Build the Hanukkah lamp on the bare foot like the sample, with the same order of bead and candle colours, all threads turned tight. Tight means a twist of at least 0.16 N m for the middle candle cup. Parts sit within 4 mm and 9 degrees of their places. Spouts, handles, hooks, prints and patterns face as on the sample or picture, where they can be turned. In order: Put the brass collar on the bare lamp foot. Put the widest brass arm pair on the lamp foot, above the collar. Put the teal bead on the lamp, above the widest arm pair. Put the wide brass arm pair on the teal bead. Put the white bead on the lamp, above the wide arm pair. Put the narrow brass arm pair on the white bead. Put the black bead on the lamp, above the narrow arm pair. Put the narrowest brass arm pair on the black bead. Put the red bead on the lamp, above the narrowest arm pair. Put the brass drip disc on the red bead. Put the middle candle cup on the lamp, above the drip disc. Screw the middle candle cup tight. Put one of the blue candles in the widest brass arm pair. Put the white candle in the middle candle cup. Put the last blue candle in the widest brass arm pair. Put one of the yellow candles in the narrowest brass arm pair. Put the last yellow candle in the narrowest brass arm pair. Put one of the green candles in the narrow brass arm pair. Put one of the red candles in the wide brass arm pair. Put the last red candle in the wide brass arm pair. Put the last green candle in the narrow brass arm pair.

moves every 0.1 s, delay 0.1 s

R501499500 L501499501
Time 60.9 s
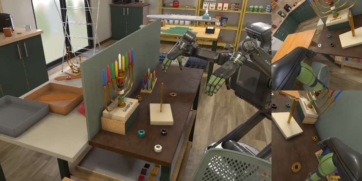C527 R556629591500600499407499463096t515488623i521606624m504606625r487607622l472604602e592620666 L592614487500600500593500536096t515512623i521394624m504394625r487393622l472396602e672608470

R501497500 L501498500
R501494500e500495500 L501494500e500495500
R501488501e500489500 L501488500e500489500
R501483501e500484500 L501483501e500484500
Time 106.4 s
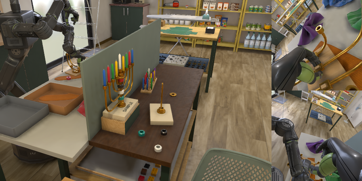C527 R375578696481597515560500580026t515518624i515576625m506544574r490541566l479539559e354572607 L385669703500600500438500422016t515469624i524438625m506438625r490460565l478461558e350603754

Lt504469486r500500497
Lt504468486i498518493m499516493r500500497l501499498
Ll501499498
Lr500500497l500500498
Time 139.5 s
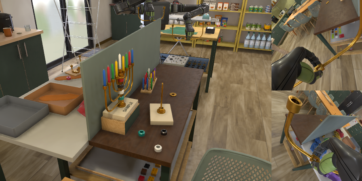C527 R537588797500600500515500401015t515531624i523561625m506560625r490543556l478542551e466569829 L630637814499600498487502599014t516469624i522439625m506439624r490458556l478458551e689575885

B540566472
B539565472
B539565472
B539565472
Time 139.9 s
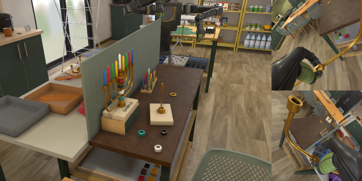C527 R556588788500600500507500400015t515531624i523561625m506560625r490543556l478542551e484569826 L649638798499600498494502600014t515469624i522439625m506439625r490458556l478458551e710575868

B539565472
B538564472
B538563473
B537562473
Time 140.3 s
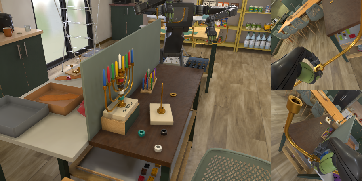C527 R576588777500600500499500400015t515531624i523561625m506560625r490543556l478542551e507569820 L669638779499600498503502600014t515469624i522439625m506439625r490458556l478458551e736575843

B537562473
B536561474
B535559475
B534556476
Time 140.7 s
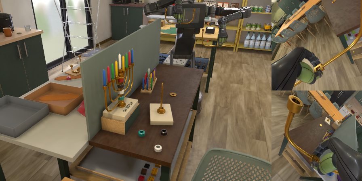C527 R593588765500600500491500400015t515531624i523561625m506560625r490543556l478542551e528569813 L687637759499600498511502599014t515469624i522439625m506439625r490458556l478458551e759575817

B533555476
Lt502468486 B532554477
B531552478
B529550479
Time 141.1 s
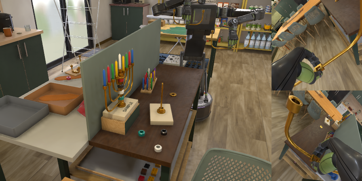C527 R608588752500600500483500401015t515531624i523561625m506560625r490543556l478542551e547569805 L701638740499600499518502598014t515469624i522439625m506439625r490458556l478458551e777575793

B528548480
B526545481
B525542482
B524540482
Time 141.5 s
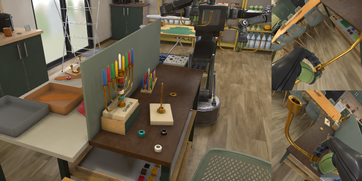C527 R623588739500600500477500403015t515531624i523561625m506560625r490543556l478542551e566569796 L715638720498600499525502597015t514468624i522439625m506439625r490458556l478458551e795575766

B522537484
B520535485
B518531487
B517528488
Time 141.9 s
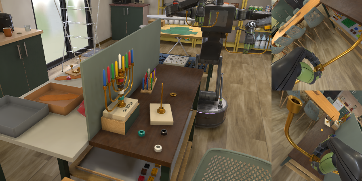C527 R631588730500600500472500404015t515531624i523561625m506560625r490543556l478542551e577569789 L722638707498600499529502596014t514468624i522439625m506439625r490458556l478458551e804575749

B515525489
B513523490
B511519492
B509515494
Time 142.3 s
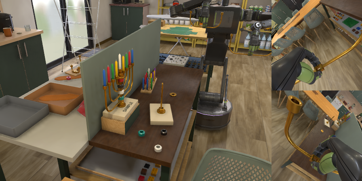C527 R636588723500600500469500405015t515531624i523561625m506560625r490543556l478542551e584569785 L727638697498600499532502595014t514468624i522439625m506439625r490458556l478458551e810575738

B507512495
B505509496
B503506497
hold
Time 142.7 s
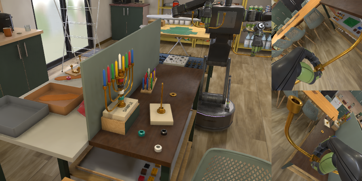C527 R639588720500600500468500405015t515531624i523561625m506560625r490543556l478542551e587569783 L729638693498600499534502594014t514468624i522439625m506439625r490458556l478458551e812575733

Lt505468486m499515493
hold
hold
hold
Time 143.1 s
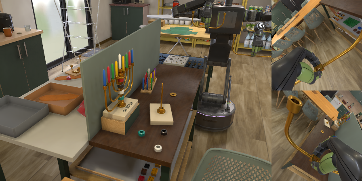C527 R639588720500600500468500405015t515531624i523561625m506560625r490543556l478542551e587569783 L729637693498600499534502594014t514468624i522439625m505439625r490458556l478458551e812575733

hold
hold
B503502498
B506505495
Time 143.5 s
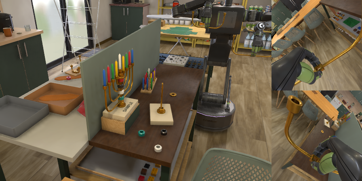C527 R639588720500600500468500405015t515531624i523561625m506560625r490543556l478542551e587569783 L729638693498600499534502594014t514469624i522439625m505439625r490458556l478458551e812575733

B509509492
B513512489
B516515486
B519517484
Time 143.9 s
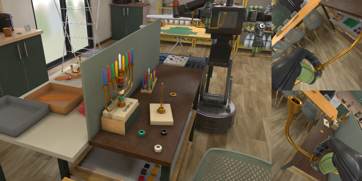C527 R639588717500600500465500406015t515531624i523561625m506560625r490543556l478542551e589569780 L728637687498600499536502593014t514469624i522439625m505439625r490458556l478458551e812575723

B522519481
B526522478
B529525476
B531527474
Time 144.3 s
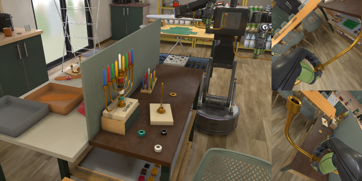C527 R638588709500600500460500409015t515531624i523561625m506560625r490543556l478542551e593569774 L725637674498600499542502591014t514469624i522439625m505439625r490458556l478458551e812575703

B534529471
B537532469
B540534467
B542536465
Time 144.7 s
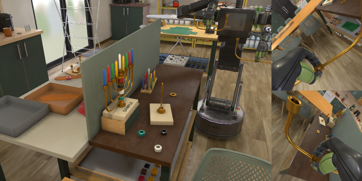C527 R637588699500600500453500412015t515531624i523561625m506560625r490543556l478542551e596569769 L721637657498600499549502587014t514469624i522439625m505439625r490458556l478458551e810575683

B544537463
B546539461
B548541460
B550543458
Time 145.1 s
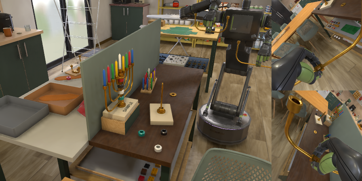C527 R633588682500600500442500419015t515531624i523561625m506560625r490543556l478542551e602569755 L711638631498600499559502581014t514469624i522439625m505439625r490458556l478458551e801575640

B552543457
B553544456
B555546454
B556547453
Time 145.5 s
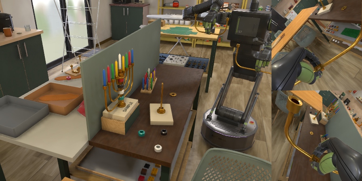C527 R628588668500600500433500426015t515531624i523561625m506560625r490543556l478542551e605569746 L700637608498600499568502573014t514469624i522439625m505439625r490458556l478458551e792575612

Lt503468486 B557547453
B557548453
B558549452
B558548452
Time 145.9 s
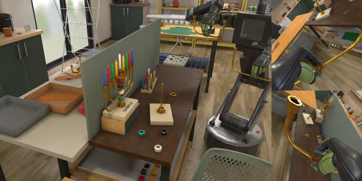C527 R619588652500600500423500436015t515531624i523561625m506560625r490543556l478542551e608569732 L682638581498600500578502563014t514468624i522439625m505439625r490458556l478458551e773575572

B558548452
B559549451
B557548452
B557547452
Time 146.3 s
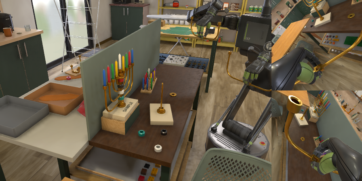C527 R608588636500600500415500448015t515531624i523561625m506560625r490543556l478542551e608569717 L660638557498600500586502551014t514468624i522439625m505439625r490458556l478458551e749575535

B557547453
B555546454
B555546455
B554545455
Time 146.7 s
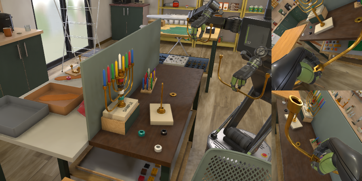C527 R593588621500600500407500462015t515531624i523561625m506560625r490543556l478542551e606569699 L632638535498600500593502536014t514468624i522439625m505439625r490458556l478458551e712575495

B552544457
B550542458
B548541459
B546539461
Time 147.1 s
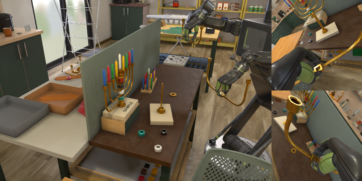C527 R579588610500600500403500475015t515531624i523561625m506560625r490543556l478542551e602569687 L606638520498600501597502524014t514468624i522439625m505439625r490458556l478458551e682575471

B544538463
Rt502531486i498484493 B542536465
B539533467
B536531470
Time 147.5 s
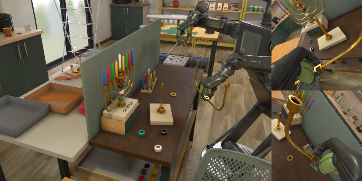C527 R568588604500600500401500484015t515531624i523561625m506560625r490543556l478542551e599569679 L586638512498600501599502514014t514468624i522439625m505439625r490458556l478458551e661575457

B534529472
B531527474
B528524476
B525522479
